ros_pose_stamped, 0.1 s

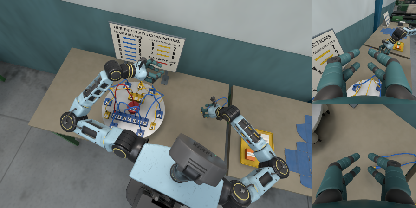R 511 -63 947, 31 42 -85, 81 -59 0, 17, tips 18 -17 131, 19 17 131, -19 17 131, -19 -17 131. L 442 253 1237, 63 -69 -36, -76 -65 -7, 18, tips 18 17 131, 19 -17 131, -19 -17 131, -19 17 131. Base. Camera -33 105 1939, 40 12 -91, 41 -91 7
right_pose: {position: {x: 0.5105, y: -0.0633, z: 0.9465}, orientation: {x: -0.859, y: -0.434, z: -0.242, w: 0.124}}
right_gripper: {position: 0.0174}
right_thumb: {thumb_x: 0.0183, thumb_y: -0.0167, thumb_z: 0.1308}
right_index: {index_x: 0.0186, index_y: 0.0169, index_z: 0.1309}
right_middle: {middle_x: -0.0186, middle_y: 0.0166, middle_z: 0.1309}
right_ring: {ring_x: -0.0186, ring_y: -0.0167, ring_z: 0.1309}
left_pose: {position: {x: 0.4424, y: 0.2532, z: 1.2368}, orientation: {x: 0.741, y: -0.361, z: 0.526, w: 0.210}}
left_gripper: {position: 0.0175}
left_thumb: {thumb_x: 0.0185, thumb_y: 0.0166, thumb_z: 0.1308}
left_index: {index_x: 0.0186, index_y: -0.0171, index_z: 0.1308}
left_middle: {middle_x: -0.0186, middle_y: -0.0172, middle_z: 0.1309}
left_ring: {ring_x: -0.0186, ring_y: 0.0169, ring_z: 0.1309}
base: {forward: 0.0000, left: 0.0000, turn_left: 0.000}

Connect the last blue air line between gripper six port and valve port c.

right_pose: {position: {x: 0.5091, y: -0.0637, z: 0.9473}, orientation: {x: -0.858, y: -0.435, z: -0.243, w: 0.123}}
right_index: {index_x: 0.0186, index_y: 0.0177, index_z: 0.1311}
right_middle: {middle_x: -0.0186, middle_y: 0.0165, middle_z: 0.1309}
left_pose: {position: {x: 0.4407, y: 0.2527, z: 1.2377}, orientation: {x: 0.740, y: -0.361, z: 0.527, w: 0.210}}
left_gripper: {position: 0.0179}
left_index: {index_x: 0.0186, index_y: -0.0176, index_z: 0.1308}
left_middle: {middle_x: -0.0186, middle_y: -0.0166, middle_z: 0.1316}
left_ring: {ring_x: -0.0186, ring_y: 0.0176, ring_z: 0.1309}
base: {forward: 0.0178, left: 0.0046, turn_left: -0.016}
